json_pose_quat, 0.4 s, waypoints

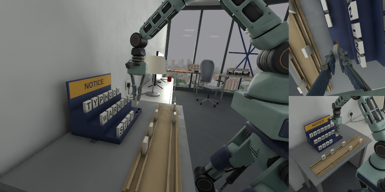R 559 -105 113, -1 1 -100, 100 -2 -1, 11. Base. Camera 392 544 312, 18 -94 -28, -98 -21 6
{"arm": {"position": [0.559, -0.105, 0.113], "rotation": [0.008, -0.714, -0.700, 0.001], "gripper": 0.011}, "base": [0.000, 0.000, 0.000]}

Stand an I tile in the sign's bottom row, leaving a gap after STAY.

{"arm": {"position": [0.559, -0.104, 0.071], "gripper": 0.000}}
